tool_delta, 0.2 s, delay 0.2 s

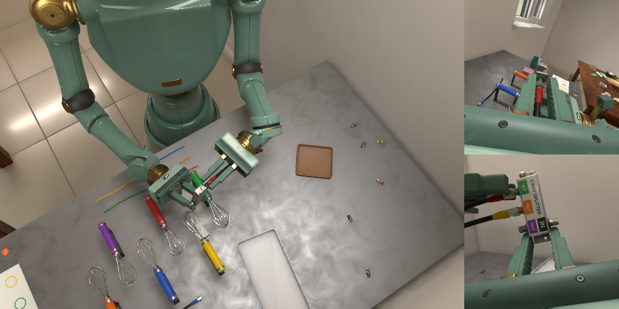R -97 1107 354, 75 -30 -59, -65 -18 -74, 25. L -59 1039 384, -69 3 -72, -72 -14 68, 17. Base. Camera 1337, 0 92 40, 100 0 0

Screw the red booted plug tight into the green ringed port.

R500500500500500500475 L497494502478500398491
